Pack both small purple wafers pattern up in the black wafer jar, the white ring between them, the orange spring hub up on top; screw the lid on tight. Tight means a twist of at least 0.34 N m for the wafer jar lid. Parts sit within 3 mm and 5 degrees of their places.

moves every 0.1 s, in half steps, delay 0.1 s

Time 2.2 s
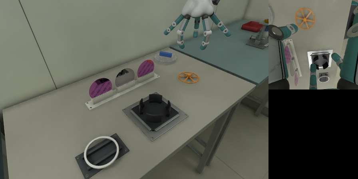C537 R553557398507600498466500406103t500435647i613463629m533546647r467546647l387463629e584429329

R443518513498462496500t500508500m493491500r507491500
R443520513501462497500t500508500m493490500r507490500
R443522513501464497500t500510500m493490500r507490500
R445522512501464497500t500510500m493490500r507490500
R446522513501462497500t500511500m493490500r507490500
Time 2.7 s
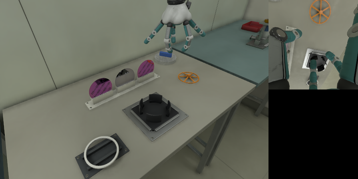C537 R538563402511599500500500400072t500448647i613463629m523532647r477532647l387463629e574437333

R444522514501462497500t500511499m493490499r507490499
R444524514501464497500t500511499m493490499r507490499
R443526513503464496500t500511500m493490500r507490500
R445526512503462496500t500511500m497496500r503496500
R447524511504464498500t500511500m497496500r503496500
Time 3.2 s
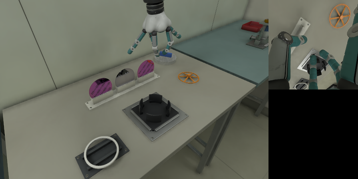C537 R522570405514599505534500406037t500465646i613463629m513518647r487518647l387463629e564448336

R449522511502466499500t500511500m498497500r502497500
R462518509502474499500t500511500m498497500r502497500
R476512506502482499500t500502499m498497499r502497499
R490504503t500504497i498501502m496494497r504494497l502501502
R500498500t500502500i500500499m500499500r500499500l500500499
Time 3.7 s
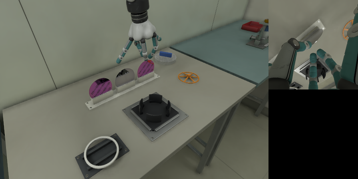C537 R510576408515598510558500419019t500481647i613463629m510513647r490514647l387463629e557456338

Rt500502500i500500499m499499499r501499499l500500499
Rt500503499i499501501m499498499r501498499l501501501
Rt500500501i501500499m501502501r499502501l499500499
Rt500499501m501501501r499501501
Rt500501500i499500501m499499500r501499500l501500501
R506496499t500501500i501499499m501501500r499501500l499499499
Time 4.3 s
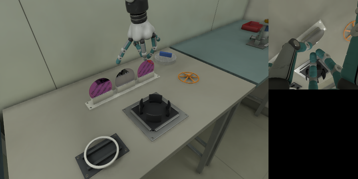C537 R509576408514598510559500419015t500483646i612464630m509512646r491512646l388464630e557457338

hold
Rm501502501r499502501
hold
hold
R502506499
R502516499
